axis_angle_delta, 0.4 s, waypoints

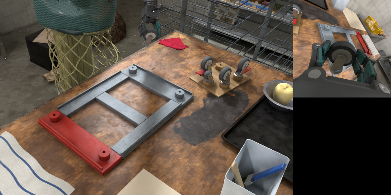R 545 -156 213, 44 -74 -51, -68 -64 35, 73. Base. Camera 1150 -1323 876, -36 69 -63, 87 49 4

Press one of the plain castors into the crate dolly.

position: -1.2 -3.9 -0.3; rotation: -0.11 -0.72 -0.68 25.8; gripper: 6.3
base: 0.0 0.0 0.0
